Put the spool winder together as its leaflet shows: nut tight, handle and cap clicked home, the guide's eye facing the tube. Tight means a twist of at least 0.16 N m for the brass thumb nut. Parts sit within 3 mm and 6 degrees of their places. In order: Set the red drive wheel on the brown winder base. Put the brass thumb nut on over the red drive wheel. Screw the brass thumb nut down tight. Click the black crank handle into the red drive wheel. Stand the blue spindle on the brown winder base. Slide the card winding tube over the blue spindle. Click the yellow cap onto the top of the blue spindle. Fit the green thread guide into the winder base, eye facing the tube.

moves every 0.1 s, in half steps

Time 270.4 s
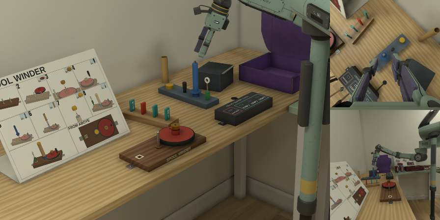C524 R527651724458591495491501600036e631628696

R494538590501442514500
R478562568499446514500
R466580539497452512500
R459586512497460508500
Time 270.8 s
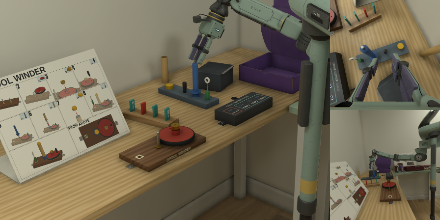C524 R523664737455586476455501589036e620638698

R464572495499472506500
R475548490
R487526493502496502500
hold
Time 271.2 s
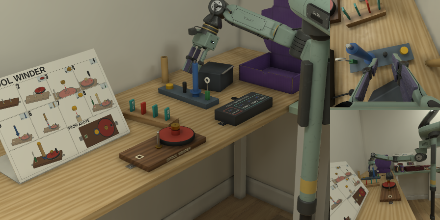C524 R518673735455585472447500585036e614643698

hold
hold
hold
R496504498
R492510495
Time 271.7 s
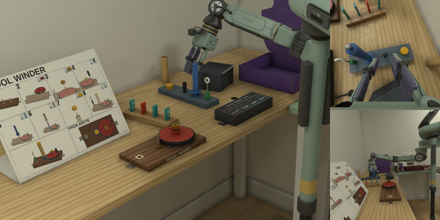C524 R518673735455585472447500585036e614643698

R487520493
R483528490
R479536488
R479540486
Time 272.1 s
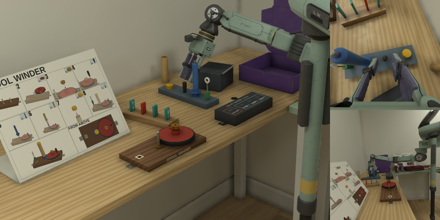C524 R514680733455585472447500585036e613646697

R481538488
R485528491500500500473
R489518493
R492512495
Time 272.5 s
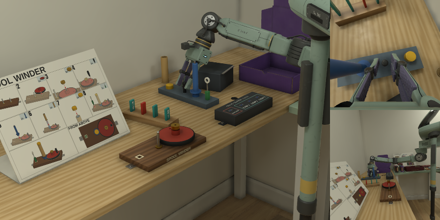C524 R511685731455585472447500585025e611649697

hold
hold
hold
hold
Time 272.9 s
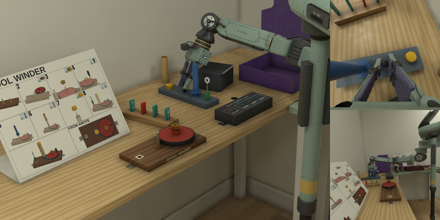C524 R511685731455585472447500585014e611650697

hold
hold
R502500500
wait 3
R500488500
R500472500
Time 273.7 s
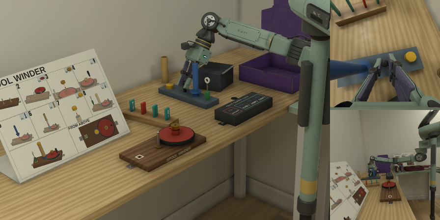C524 R511684731455585472447500585014e611649697

R498448500
R494430497
R487414487
R482408472
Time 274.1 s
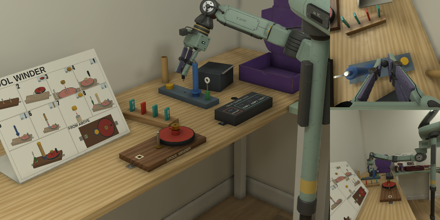C524 R509669729455585472447500585014e609642697

R477422444
R475446419e506486501
R477470399500502500500e512504503
R483488396
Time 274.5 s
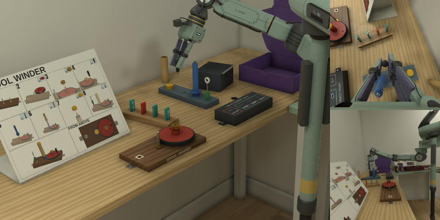C524 R504659712456586474448500585014e610638697

R486500388
R490504391498500500500
R490514391
R492518391
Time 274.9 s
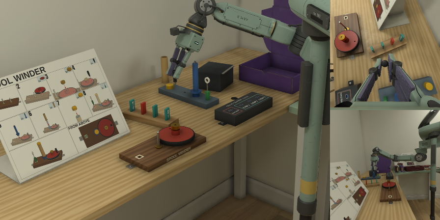C524 R502660689455586474449500586014e613640698

R492522391
R492524391498498500500
R492528395
R492534393
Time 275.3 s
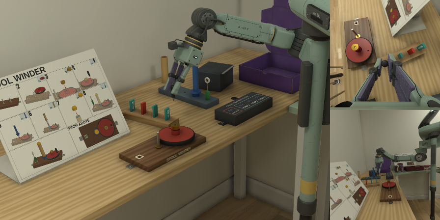C524 R500665667456586473448500585014e612642698

R491538399500498502500e474522496
R489540403e470522495
R489540421498498500500
R491536443
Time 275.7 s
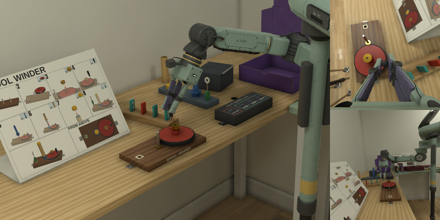C524 R498674649456585472447500585014e607645697

R495524467
R497516486
hold
R500502500
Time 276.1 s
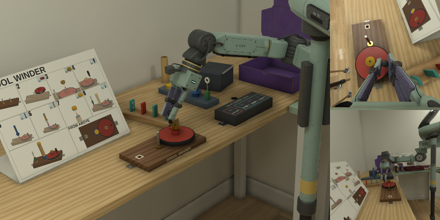C524 R497676646456585472447501585014e605647696

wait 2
R498502500
R498504500
R498508500
R498508500
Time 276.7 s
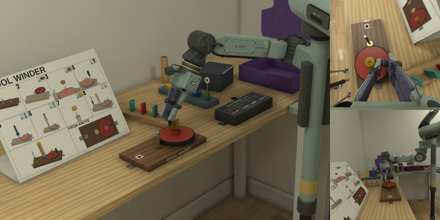C524 R497678646456585472447501585014e605647696

R498508500
R498508500
R500508500
R500510500
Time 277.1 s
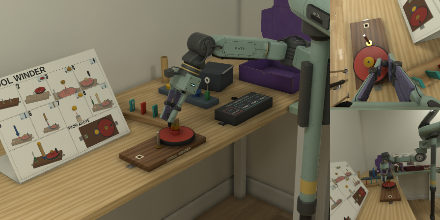C524 R496679645456585472447500585014e605648696

R502510500
R500510500
R500506500
hold
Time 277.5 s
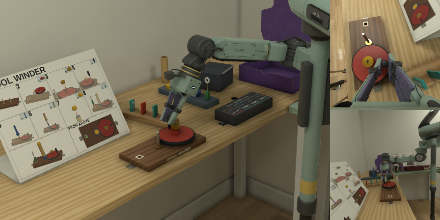C524 R496681646456585472447501585014e605649696

hold
R500506500
R500512500
R500512500
R500514500
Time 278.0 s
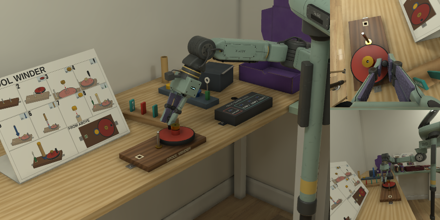C524 R496682645455585472447500585014e605650696

R498516500
R498518500
hold
hold
R500510500
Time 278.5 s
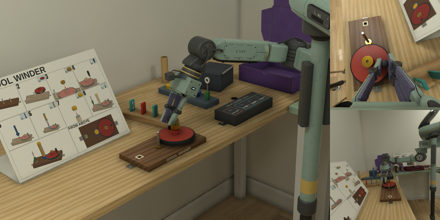C524 R496682646455585471447501585014e605650696

R502502500
R502498500
R502494500
hold
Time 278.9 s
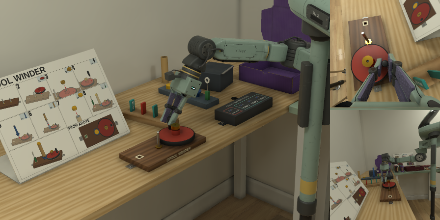C524 R497682646456585472447500585014e605649696

hold
R500496500
hold
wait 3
R502498502500506500500
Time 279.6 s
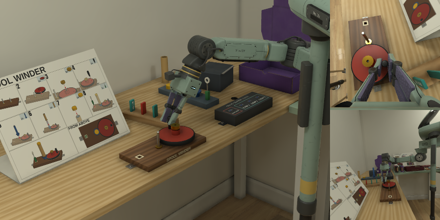C524 R497681646456585472447500585014e605649696

R506500503500514500500
R510502503500522500500
R512502503498528500500
R514500503498534500500
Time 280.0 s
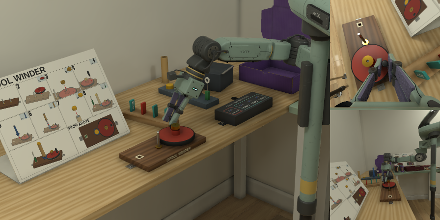C524 R498682646451585480462500593014e608647697

R514500503500538500500
R516500501500540500500
R516500499500540500500
R514500499500538500500
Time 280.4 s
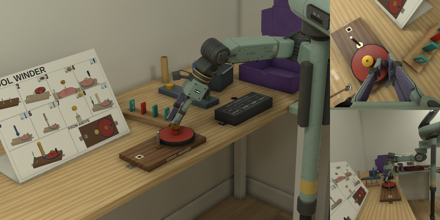C524 R502681646447585495490500600014e610644697

R514500497500538498500e486488499
R514500497498538498500e484490499
R514500497498540498500
R514500495500540500500
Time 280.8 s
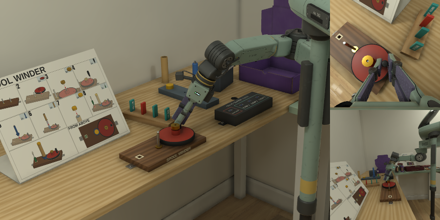C524 R504682646448585509518501598014e606641697

R515500493500540500500
R513500493500540500500
R513500493500538498500
R511500493500536498500
